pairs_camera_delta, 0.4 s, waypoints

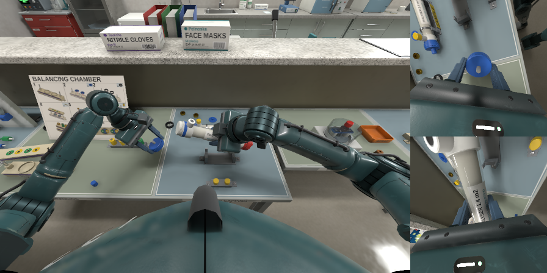R 30 -1 498, -41 11 91, -13 98 -18, 39. L -181 26 542, 43 56 71, -47 81 -35, 53. Base. Head 0 48. Camera 573, 0 -67 -74

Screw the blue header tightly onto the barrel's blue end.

R: position x=+0 y=+0 z=-2 rotation rx=+0.1 ry=+0.1 rz=-0.1 grip=-10 | L: position x=+15 y=-49 z=-79 rotation rx=-22.5 ry=-0.5 rz=-42.1 grip=-5 | base forward=+0 left=+0 turn_left=+0.0 | head pan=-0.1 tilt=+0.0
